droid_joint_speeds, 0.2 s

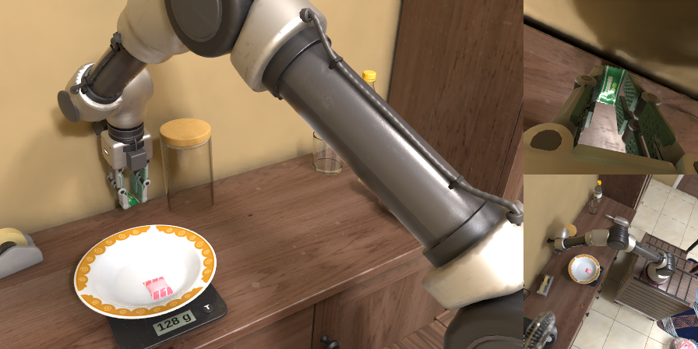R joints 72 51 76 -4 41 14, 416 -805 51, 2 -21 -98, -99 -13 0, 26. Camera 614 39 570, -45 -74 -50, -86 51 1

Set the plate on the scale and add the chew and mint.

[-0.09, -0.42, 0.45, -0.03, -0.03, 0.12, 0.79]
